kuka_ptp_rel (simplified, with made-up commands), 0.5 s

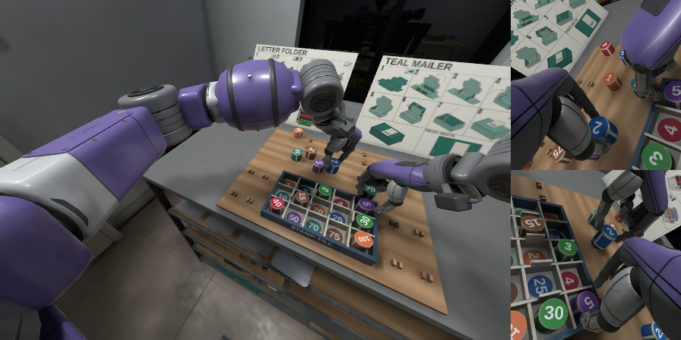R joints 129 52 -103 116 77 -48 25, 509 -97 69, 0 0 -100, 71 70 0, 25, tips 14 18 124, 15 73 125, 7 45 64, -10 43 56. L joints 114 30 -78 97 68 -66 29, 576 -1 97, 0 0 -100, -78 63 0, 16, tips 15 -24 124, 15 -68 125, 6 -44 67, -10 -40 59. Torso joints 366. Base. Camera 178 36 398, 64 32 -70, 45 -89 0

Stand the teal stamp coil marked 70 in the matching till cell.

R: PTP_REL {A1 -2.21, A2 -4.96, A3 2.82, A4 -17.71, A5 18.28, A6 0.57, A7 -28.26}
R: GRIP(28.5)
R: SET_thumb({thumb_x 1.0, thumb_y 0.4, thumb_z 0.0})
R: SET_middle({middle_x 0.0, middle_y -0.7, middle_z 6.5})
R: SET_ring({ring_x 0.1, ring_y -1.6, ring_z 7.0})
L: PTP_REL {A1 -2.72, A2 11.60, A3 1.86, A4 15.10, A5 2.74, A6 0.47, A7 -2.84}
L: GRIP(1.5)
L: SET_middle({middle_x 0.1, middle_y -1.0, middle_z -2.4})
L: SET_ring({ring_x 0.0, ring_y -1.0, ring_z -1.4})
